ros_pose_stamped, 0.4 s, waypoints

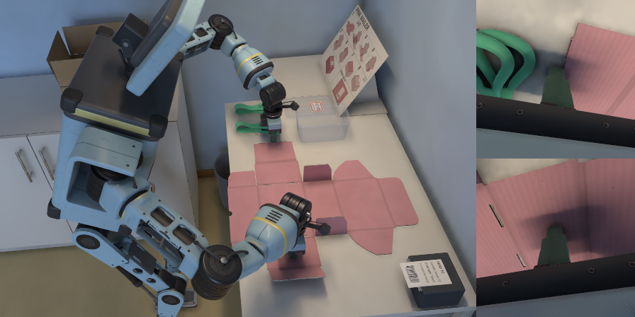R 496 -190 15, 1 1 -100, 11 -99 -1, 0. L 443 329 12, 1 0 -100, 12 -99 0, 0. Base. Camera 429 -1001 1172, -7 72 -69, 100 4 -5
right_pose: {position: {x: 0.4960, y: -0.1903, z: 0.0149}, orientation: {x: -0.999, y: -0.054, z: -0.004, w: 0.004}}
right_gripper: {position: 0.0000}
left_pose: {position: {x: 0.4430, y: 0.3295, z: 0.0121}, orientation: {x: -0.998, y: -0.060, z: -0.006, w: 0.001}}
left_gripper: {position: 0.0000}
base: {forward: 0.0000, left: 0.0000, turn_left: 0.000}

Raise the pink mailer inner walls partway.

right_pose: {position: {x: 0.4959, y: -0.1901, z: 0.0091}, orientation: {x: -0.998, y: -0.055, z: -0.004, w: 0.005}}
right_gripper: {position: 0.0003}
left_pose: {position: {x: 0.4441, y: 0.3220, z: 0.0321}, orientation: {x: -0.998, y: -0.060, z: -0.006, w: -0.004}}
left_gripper: {position: 0.0003}
base: {forward: 0.0000, left: -0.0002, turn_left: -0.001}
